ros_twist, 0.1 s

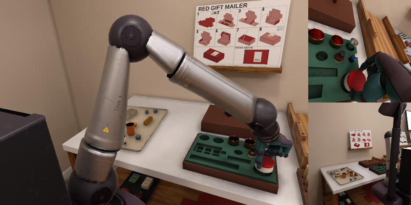R 403 -386 82, 0 1 -100, 86 -51 0, 31, tips 15 15 124, 15 76 125, 6 45 62, -10 43 56, -22 41 51. Base. Camera -203 -313 521, 82 42 -39, 42 -90 -7

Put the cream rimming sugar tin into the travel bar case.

twist: {linear: {x: 0.000, y: 0.005, z: -0.019}, angular: {x: 0.00, y: 0.00, z: 0.00}}
gripper: {position: 0.016}
thumb: {thumb_x: 0.000, thumb_y: 0.000, thumb_z: 0.000}
index: {index_x: 0.000, index_y: 0.000, index_z: 0.000}
middle: {middle_x: 0.000, middle_y: 0.000, middle_z: 0.000}
ring: {ring_x: 0.000, ring_y: 0.000, ring_z: 0.000}
little: {little_x: 0.000, little_y: 0.000, little_z: 0.000}
cmd_vel: {linear: {x: 0.000, y: 0.000}, angular: {z: 0.00}}
